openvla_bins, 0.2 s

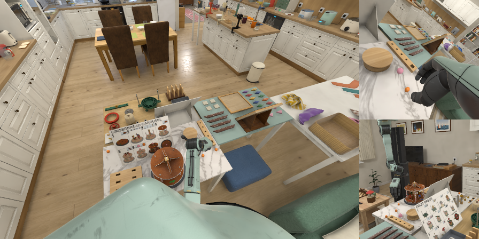R 153 209 977, -3 62 78, 79 -47 40, 37, tips 19 28 149, 31 85 150, 8 84 150, -13 48 79. Base. Head 54 50. Camera 1038, 0 -64 -77

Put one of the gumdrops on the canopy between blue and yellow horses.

146 141 159 124 122 117 83 128 128 128 128 128 128 128 128 128 128 128 128 128 128 128 128 128
